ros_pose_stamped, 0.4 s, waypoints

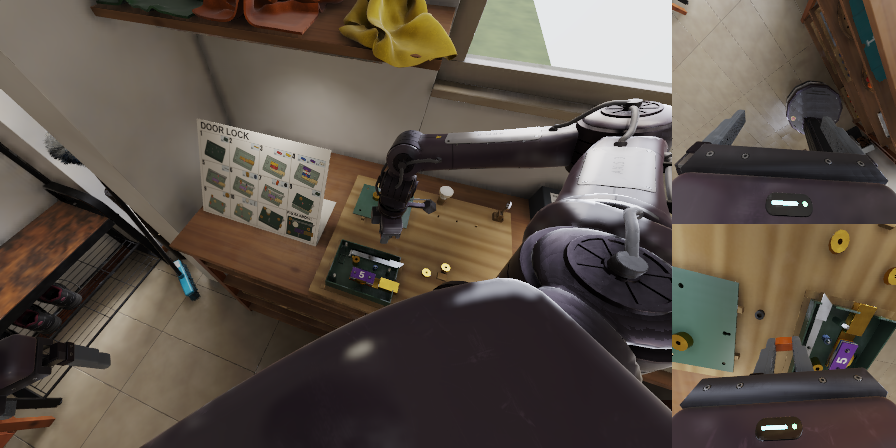R 374 -345 88, 0 -1 -100, -85 52 0, 23. L 333 310 264, 0 0 -100, 0 -100 0, 110. Base. Head -30 56. Camera 116 -36 697, 49 -28 -83, -50 -86 0
right_pose: {position: {x: 0.3740, y: -0.3451, z: 0.0878}, orientation: {x: 0.487, y: -0.873, z: 0.003, w: 0.002}}
right_gripper: {position: 0.0227}
left_pose: {position: {x: 0.3330, y: 0.3103, z: 0.2643}, orientation: {x: 1.000, y: 0.000, z: -0.001, w: 0.000}}
left_gripper: {position: 0.1100}
base: {forward: 0.0000, left: 0.0000, turn_left: 0.000}
head: {pan: -0.527, tilt: 0.969}

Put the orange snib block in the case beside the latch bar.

right_pose: {position: {x: 0.3908, y: -0.2448, z: 0.0844}, orientation: {x: 0.370, y: -0.929, z: 0.002, w: 0.000}}
right_gripper: {position: 0.0117}
left_pose: {position: {x: 0.3328, y: 0.3107, z: 0.2642}, orientation: {x: 1.000, y: 0.000, z: -0.001, w: 0.001}}
base: {forward: -0.0001, left: 0.0002, turn_left: 0.001}
head: {pan: -0.525, tilt: 0.969}
